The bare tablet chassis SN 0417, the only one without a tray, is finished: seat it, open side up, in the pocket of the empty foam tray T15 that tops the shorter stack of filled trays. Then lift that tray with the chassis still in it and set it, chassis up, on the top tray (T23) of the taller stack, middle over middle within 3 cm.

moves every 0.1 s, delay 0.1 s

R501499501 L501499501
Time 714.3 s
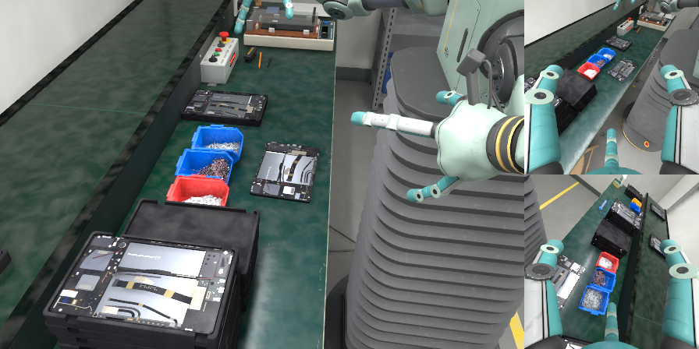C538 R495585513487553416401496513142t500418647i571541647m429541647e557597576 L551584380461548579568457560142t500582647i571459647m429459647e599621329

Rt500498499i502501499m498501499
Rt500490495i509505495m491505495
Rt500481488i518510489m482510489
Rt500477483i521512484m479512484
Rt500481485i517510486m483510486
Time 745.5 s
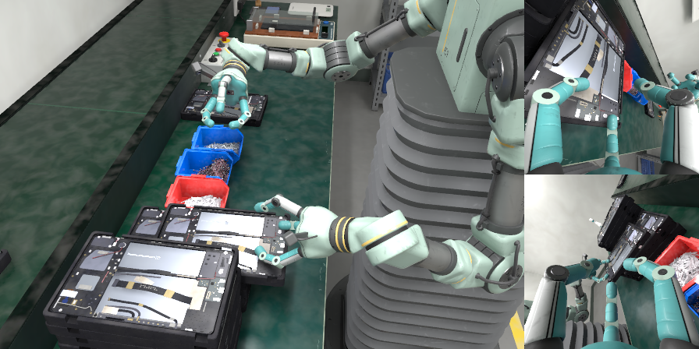C538 R478630468488519403503598519041t500472647i524514647m476514646e553629543 L508652404424542550465409523074t500545647i539478647m461478646e612660393

L515493497e523496494
Li500501500m500500501e521492473
Lm500502500e519488454
Le517484447
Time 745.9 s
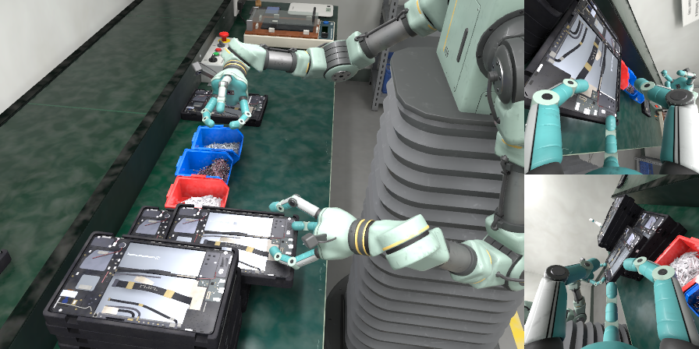C538 R478630468488519403503598519041t500472647i524514647m476514646e553629543 L512650403422538550468407520075t500545647i538476647m461475647e620658388

Le514482445
Le510479445
Le507477445
Le503474445
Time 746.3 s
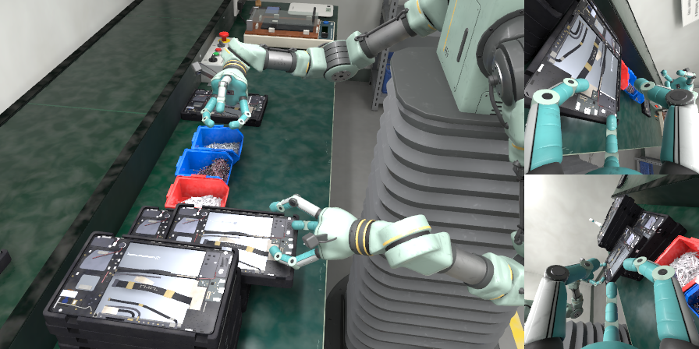C538 R478630468488519403503598519041t500472647i524514647m476514646e553629543 L512650403422538550468407520074t500545647i539477647m461477646e624652370

L506499500501497503500t500499500i499501500m501501500e510477460
L517500498504491507500t500491498i490507498m511506498e533486495
L527503496506485512500t500499500i499501500m501501500e555495532
L530510495508480516500t500489498i488507497m512507497e565497554
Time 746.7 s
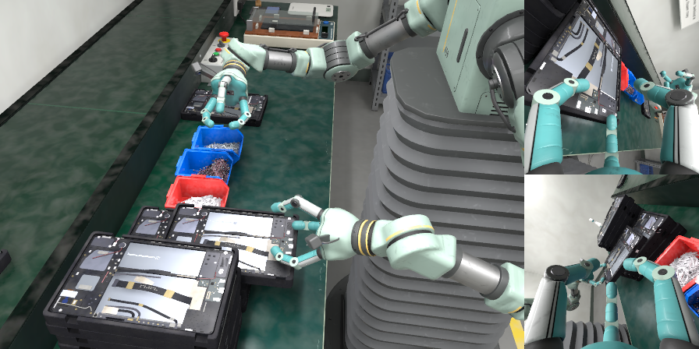C538 R478630468488519403503598519041t500472647i524514647m476514646e553629543 L514650402418534547471406517064t500541646i534480646m466480646e633646365

L526518495507478518500t500501501i502499501m498499501e556495550
L516527496506478517500i502498501e536494531
L508533497505480516500i506495502
L502533498504483514500i505495501e497498492
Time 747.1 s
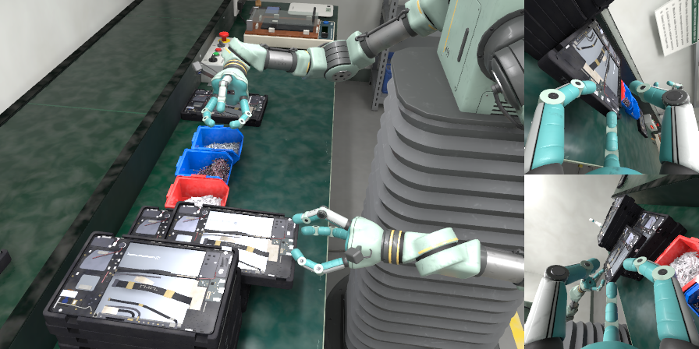C538 R479630469488519403503598519041t500472647i524514647m476514646e553629543 L521656401405514528487401504061t500540647i533483646m466480646e647644377

L501529498503486512500i505495501e489501487
L501519498502490508500i504495501e488502489
Le493502495
L501502500500498502500i502497500
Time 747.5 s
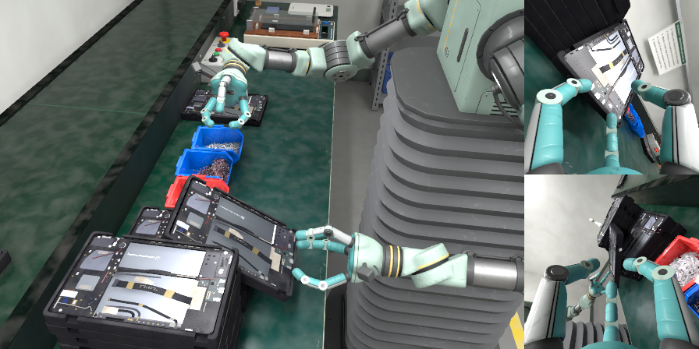C538 R478630468488519403503598519041t500472647i524514647m476514646e553629543 L521664400401501514499400500066t500541647i537479647m465480647e644644373

L501500500
hold
Li500498500
Li500499500
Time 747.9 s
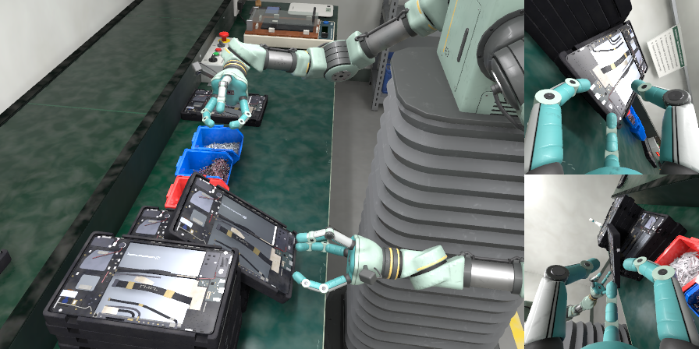C538 R478630468488519403503598519041t500472647i524514647m476514646e553629543 L521665400401500513500400500067t500541647i537478647m465480647e644644372

L501498500i499499500
L501496500
L501493500i499500500
L501489500
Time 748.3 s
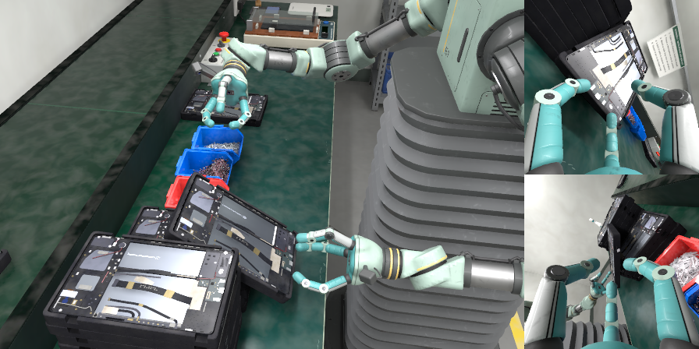C538 R478630468488519403503598519041t500472647i524514647m476514646e553629543 L521664400401500513500400500067t500541647i537478647m465480647e645644373

L500486500
L500484501i499500500
L499484501
L498483501
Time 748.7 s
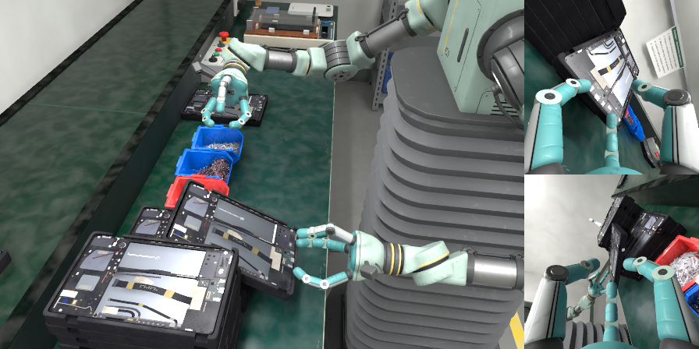C538 R478630468488519403503598519041t500472647i524514647m476514646e553629543 L521660400401500513500400500066t500541647i536479647m465480647e647644377

L497484501
L497484501
L497486500
L498487500
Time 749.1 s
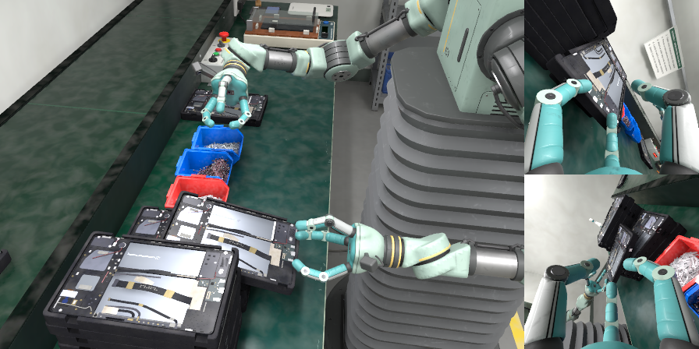C538 R478630468488519403503598519041t500472647i524514647m476514646e553629543 L520655400401500513500400500065t500541647i535480647m465480647e648646384

L498488500
L498488500
L499489500m500499500
L499490500m500498500
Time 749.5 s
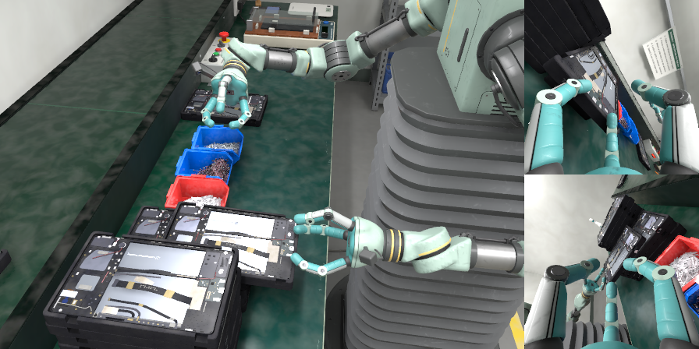C538 R478630468488519403503598519041t500472647i524514647m476514646e553629543 L519652400401500513500400500065t500541647i535480647m465480647e648647390

L500492500m500499500
hold
hold
Li501500500
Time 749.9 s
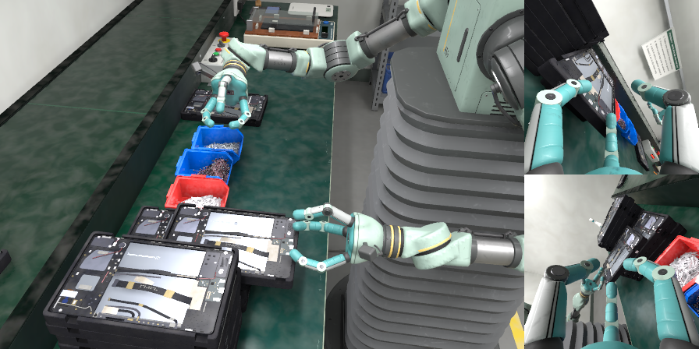C538 R478630468488519403503598519041t500472647i524514647m476514646e553629543 L519650400401500513500400500066t500541647i535479647m465479647e648648392

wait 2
L505499499
L510500498
L516502496
L518505495
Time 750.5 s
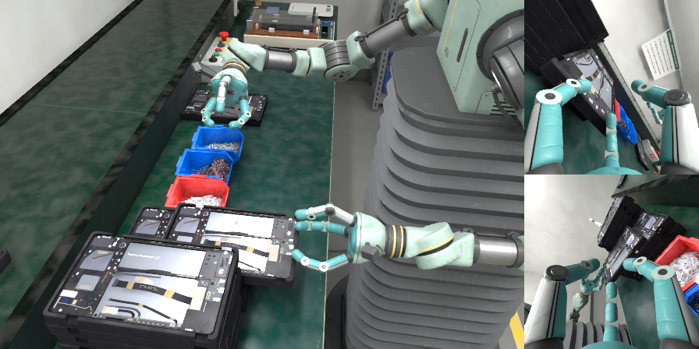C538 R478630468488519403503598519041t500472647i524514647m476514646e553629543 L522650399401500513500400500066t500541647i536479647m465479647e650646389

L516514496
L511523497e496487453
L506529498e488491456
L502531499e483497467
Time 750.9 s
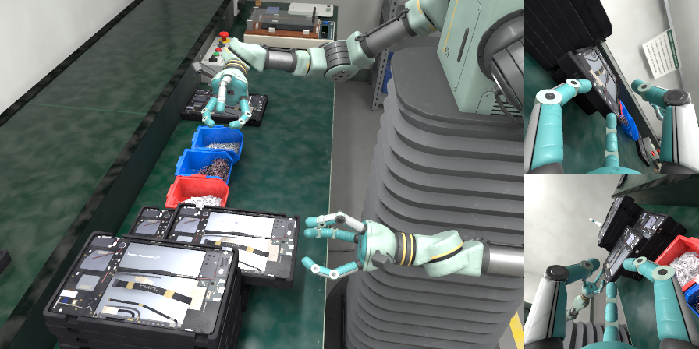C538 R478630468488519403503598519041t500472647i524514647m476514646e553629543 L525656399401500513500400500066t500541647i536479647m465479647e651641375

L497527501e482503480
L491522502e481508492
L484514503e481513502
L477506504e480516510
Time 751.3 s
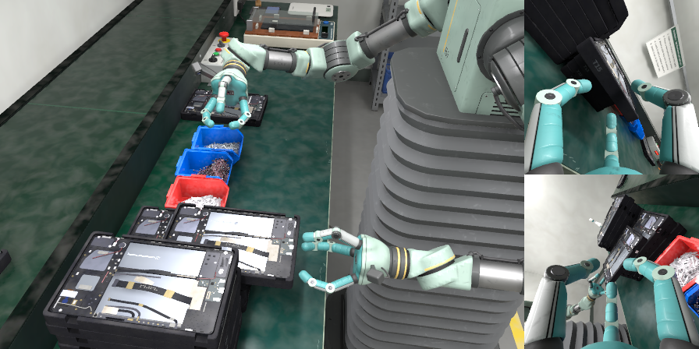C538 R478630468488519403503598519041t500472647i524514647m476514646e553629543 L523664399401500513500400500066t500541647i536479647m465479647e645643370

L473502504e479518515
L472499504t500495500i496502500m503503500e479518519
L473498504t500489500i490506500m509506500e480517520
L475497504t500494499i493504499m507504499e481516520
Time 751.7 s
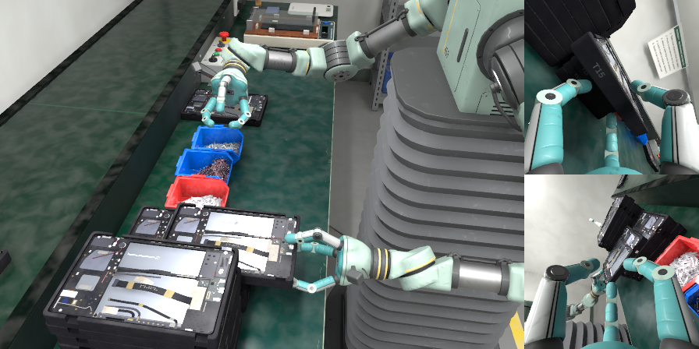C538 R478630468488519403503598519041t500472647i524514647m476514646e553629543 L513665400401500513500400500058t500536647i532481647m468481647e638648375

L480497504t500497500i498501500m502501500e484513517
L485497502t500492500i494504500m506503500e488510514
Lt500494500i496503500m504503500e493507511
L497498501t500489496i485509495m515509495
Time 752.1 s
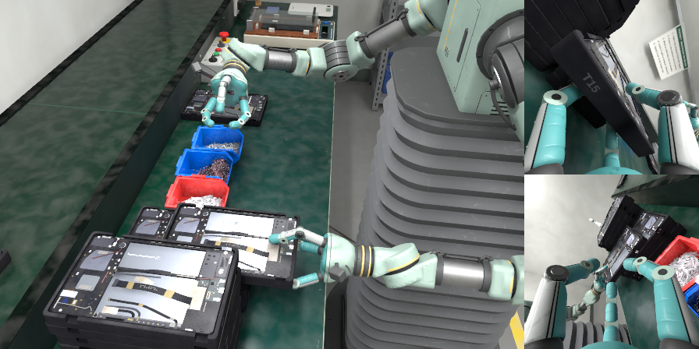C538 R478630468488519403503598519041t500472647i524514647m476514646e553629543 L508664401401500513500400500042t500528647i526485647m474485646e634651379

L500498500t500481492i475515488m525515488
L501497500t500478489i472516484m527516484
Li481512489m518512489
Lt500478490i488513492m512512493
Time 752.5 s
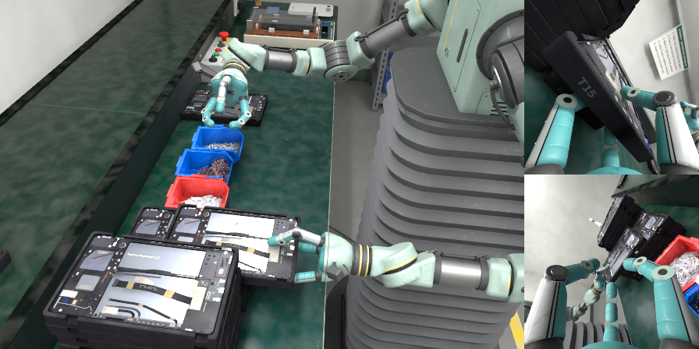C538 R478630468488519403503598519041t500472647i524514647m476514646e553629543 L507664401401500513500400500014t500522644i507491640m493491640e634652380

L501498500t500478490i493513494m508513494
Li494514494m507513494
Lt500482492i496514495m505513495
Lt500485493i499512497m502512497
Lt500486494i501511498m499511498
Lt500487494i503510499m497510499
L500498501501500502500t500489496i507508501m494508501
L500498501501500504500t500490496i508507502m492507502e492497483
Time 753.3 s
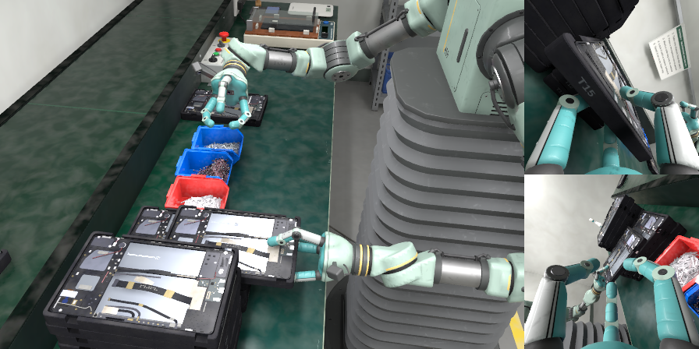C538 R478630468488519403503598519041t500472647i524514647m476514646e553629543 L507664401401500513500400500014t500522645i508492641m492492641e634652380

L500498502501500507500t500492497i500503500m500503500e485495471
L501498502501500511500t500499501i511497505m489497505
L501496502502500515500i513496506m487496506
L502495503503501517500i515497506m485497506
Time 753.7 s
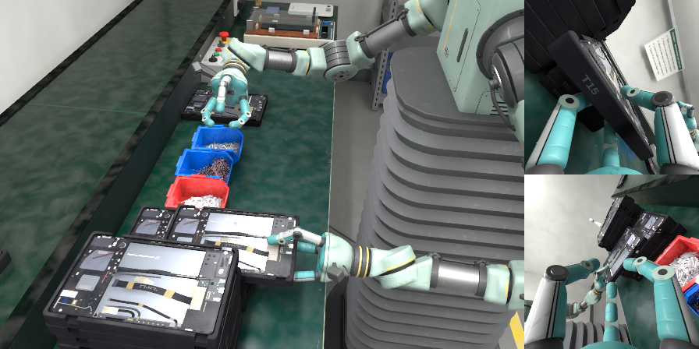C538 R478630468488519403503598519041t500472647i524514647m476514646e553629543 L507663401401490512510401499024t500523647i515489646m485489645e629650370

L502490504503501518500t500498500i511499503m489499503
L502484505502501518500
L502475504502500516500t500498499
L501467503502500513500t500497499i502502500m498503500
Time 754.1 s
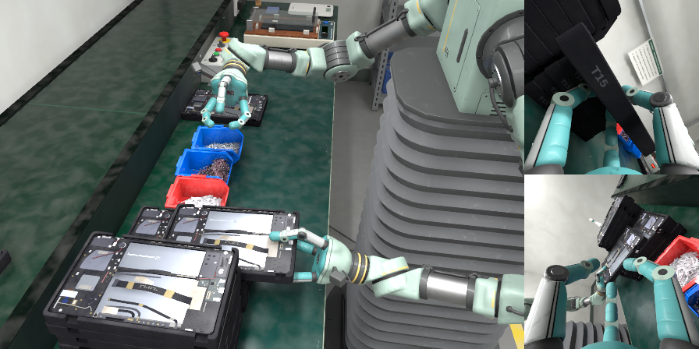C538 R478630468488519403503598519041t500472647i524514647m476514646e553629543 L507660402405473513527404496036t500524648i523486648m477486648e622650366

L501460501501500509500i501504500m499504500e500500501
L501454501t500495498i500505499m500505499
L501451500t500495498i499506499m501506499
L501451501t500494498i499507499m502507499
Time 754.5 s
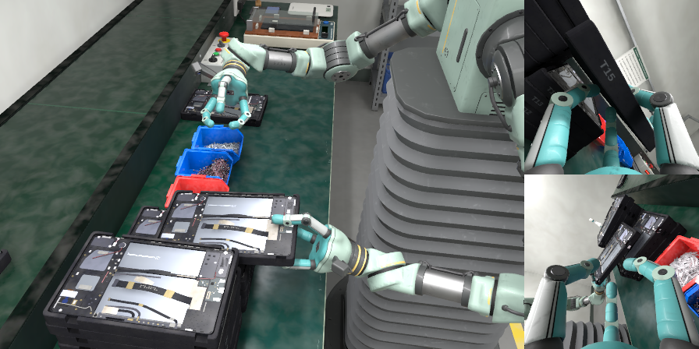C538 R478630468488519403503598519041t500472647i524514647m476514646e553629543 L507648403407464512535407495037t500524648i523485648m477485648e624650366

L501455501i498508498m503507498
L502464501t500494497i497508498m504508498
L502474500i496509498
Lt500493497i495509497m505509497
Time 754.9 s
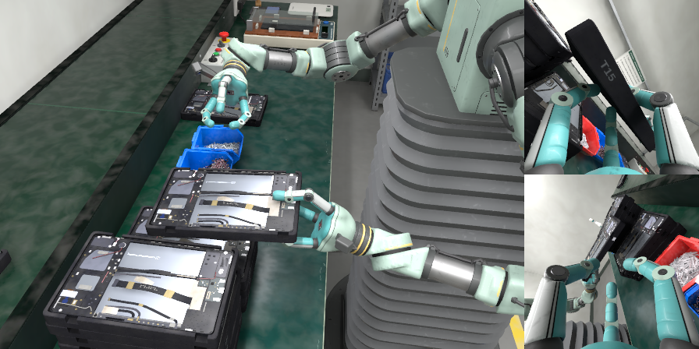C538 R478630468488519403503598519041t500472647i524514647m476514646e553629543 L507634403407464512535407495036t500524647i523486648m477486648e627650368

Lm506509497
Li494509497m507509497
L501497501t500492497i493510496m507509496
Lt500491497i492510496m508509496
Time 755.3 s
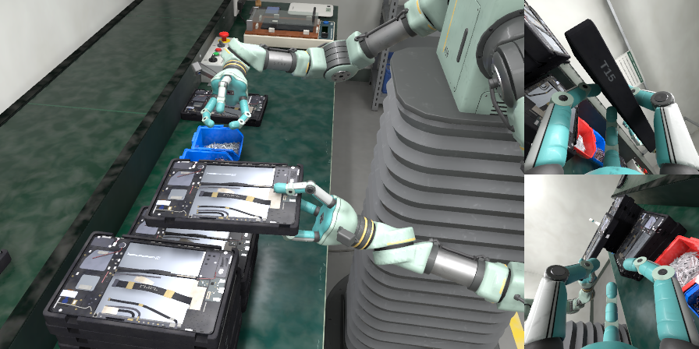C538 R478630468488519403503598519041t500472647i524514647m476514646e553629543 L508632403407464513535407495035t500524647i523487648m477487648e627650368

Lm508510496
Li491510496m508510496
Lt500490497i492510496m508510496
L500498499i491511496
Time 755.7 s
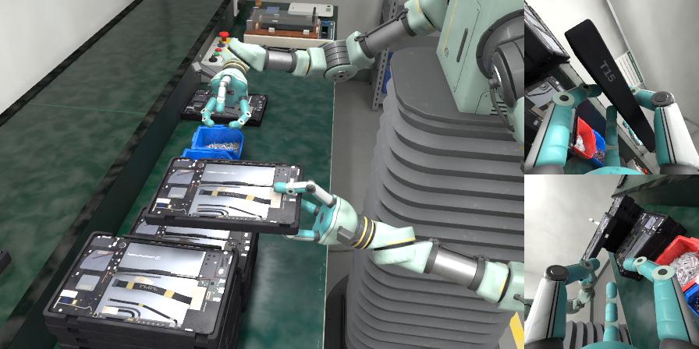C538 R478630468488519403503598519041t500472647i524514647m476514646e553629543 L508632403408464512536407495032t500524647i521488647m479488647e627650369

L498498493t500489497m508509496
L496498484t500489496i492510496
L492498470500501501500t500488495i492511495m508509495
L489498458m507510495
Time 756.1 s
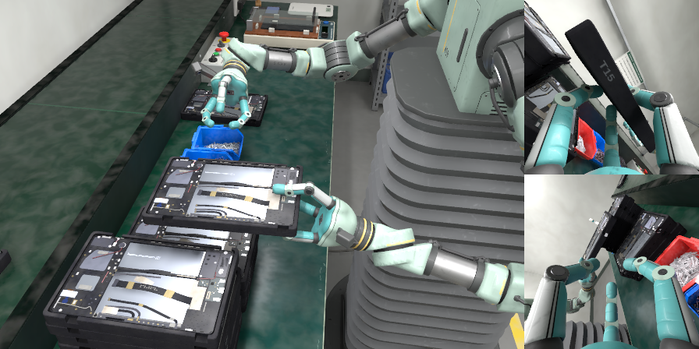C538 R478630468488519403503598519041t500472647i524514647m476514646e553629543 L507632400408464512536407495030t500524648i519488647m481488647e626648365

L487498449t500488495
L486497445500501500500t500488495
L485498444
L485498444t500487495i493511495
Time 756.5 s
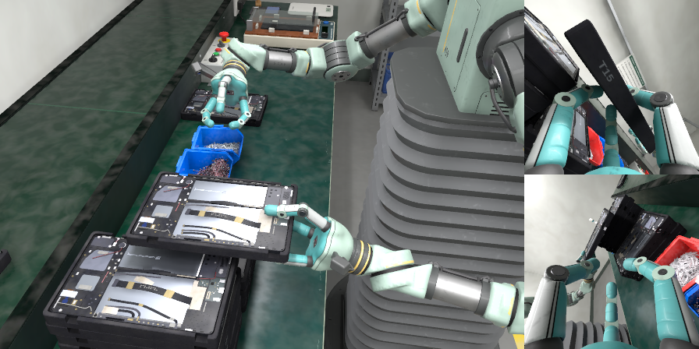C538 R478630468488519403503598519041t500472647i524514647m476514646e553629543 L502632384408465514535407495029t500524647i519488647m481488646e622640350

L485497444500501501500m506510496
L486498447
L489502456t500486494i493511494
L492507468500500500500
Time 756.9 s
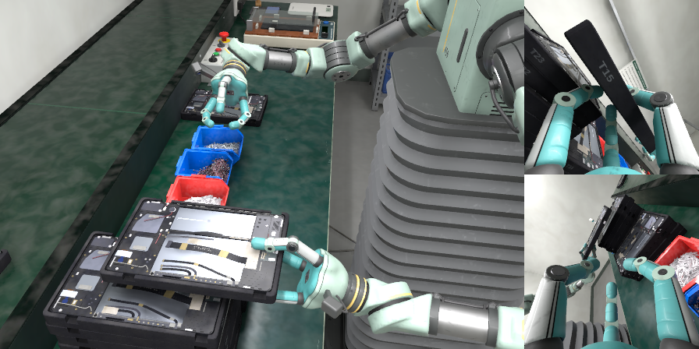C538 R478630468488519403503598519041t500472647i524514647m476514646e553629543 L498632366408465515535406494029t500523647i519489647m481488646e616631338

L496511482500500497500m506511496
L498513492499499494500t500486494
L500510498499499493500
L501507500499499492500t500485494m505511496
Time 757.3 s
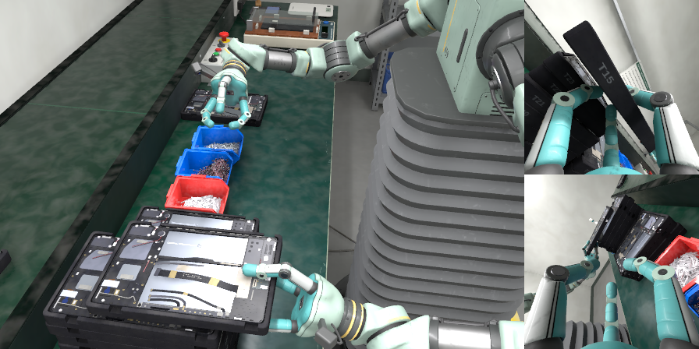C538 R478630468488519403503598519041t500472647i524514647m476514646e553629543 L496637359406469515531405495029t500523647i519488646m482488646e615628336

L502503501i493512495
hold
Li494512496
hold
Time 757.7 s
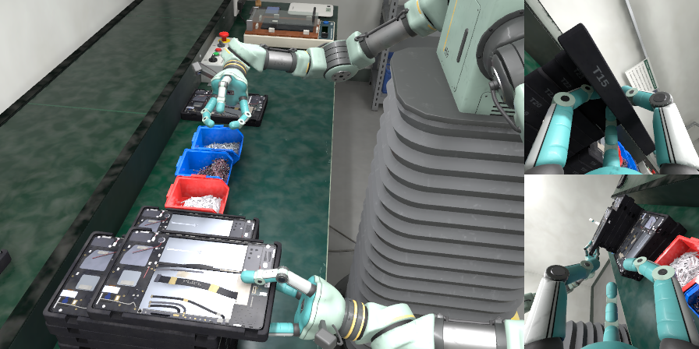C538 R478630468488519403503598519041t500472647i524514647m476514646e553629543 L496639359404475515525403495027t500522646i518489646m482489646e616628336

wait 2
L501497501499500499500t500496495i502507497m496507497
L501497501499500497500t500506497i512502498m486501498
L501498501499500495500t500510497i516499498m483499498e505500501
L502498501499500493500t500512499i518497500m481497500
